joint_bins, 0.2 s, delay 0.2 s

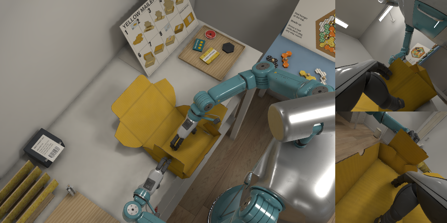R joints 64 23 -77 90 -111 51 164, 464 16 815, 0 3 -100, 23 97 2, 96, tips 16 -9 122, 21 106 124, 4 106 125. L joints 22 29 1 83 113 -89 -82, 442 207 898, 7 -73 -67, -7 67 -74, 70, tips 15 -6 124, 21 -94 124, 4 -88 125. Torso joints 289. Base. Camera 155 631 2365, 26 -39 -88, -82 -57 1

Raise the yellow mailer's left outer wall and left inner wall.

128 128 128 128 128 128 128 226 128 128 128 128 128 128 128 128 128 133 124 122 124 125 125 126 200 128 128 128 128 130 128 128 128 128 128 128 128 128
